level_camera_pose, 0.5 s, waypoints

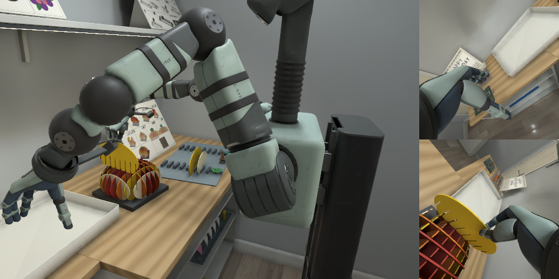R -333 376 1040, -13 99 8, -51 0 -86, 0, tips 14 33 105, 14 44 106, 5 38 52, -8 36 47. L -280 309 453, 0 100 0, 96 0 -27, 81, tips 13 10 103, 18 -89 104, 3 -89 105, -11 -90 102. Base. Camera 607, 1 31 95, 100 -4 0
R417594510487599508449500414000t500500500i500500500m500500500r500500500 L430577363500600500596500473081t500500500i500500500m500500500r500500500 B500500500

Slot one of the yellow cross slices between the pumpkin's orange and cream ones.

R417605510487599508449500414000t503512495i501493498
